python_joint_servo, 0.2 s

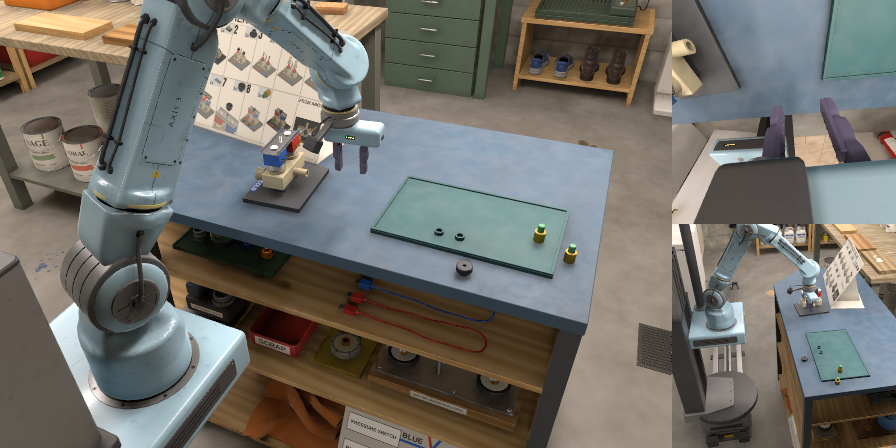R joints 22 25 7 108 -19 56 -34, 508 -135 125, 0 0 -100, 11 -99 0, 37. Torso joints 462. Base. Camera -338 -541 675, 72 36 -59, 42 -90 -3
arm.servo_j([0.384, 0.429, 0.119, 1.884, -0.328, 0.970, -0.601])
arm.gripper.move(0.037)
torso.move(0.462)
base.move(0.000, 0.000, 0.000)

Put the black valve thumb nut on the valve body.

arm.servo_j([0.481, 0.451, 0.109, 1.888, -0.317, 0.937, -0.711])
